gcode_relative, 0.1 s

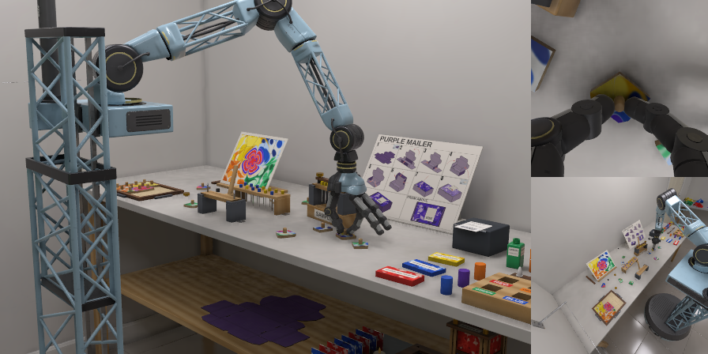R 617 -387 34, 1 0 -100, 35 -94 0, 9, tips 0 -17 176, 30 124 157, 0 15 179, -30 124 157. Camera -823 -1824 583, 61 77 -19, 79 -62 0

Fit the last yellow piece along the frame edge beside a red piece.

G91 G1 X0.0 Y0.6 Z5.0 A0.0 B0.0 C0.0 S0.0
M100 (thumb) 0.0 2.5 -0.9
M100 (index) 0.0 -3.7 2.8
M100 (middle) 0.0 -3.8 -1.4
M100 (ring) 0.0 -3.1 2.6
